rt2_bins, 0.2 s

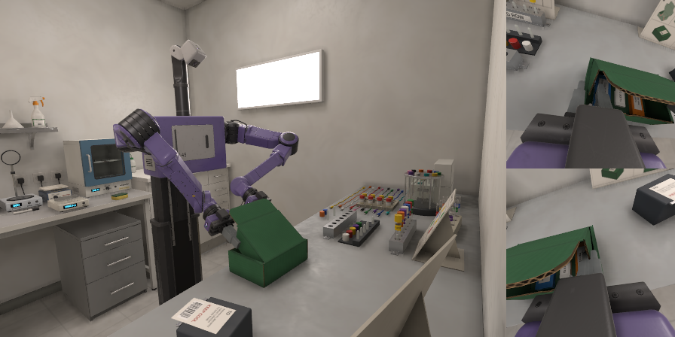R 510 -91 904, 86 6 -50, 4 -100 -4, 2. L 477 117 922, 86 7 -51, 11 -99 5, 23. Base. Camera 1171 -607 1262, -74 66 -14, 67 74 -4

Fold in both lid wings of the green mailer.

0 128 128 128 128 128 128 255 125 159 137 133 161 121 176 128 128 128
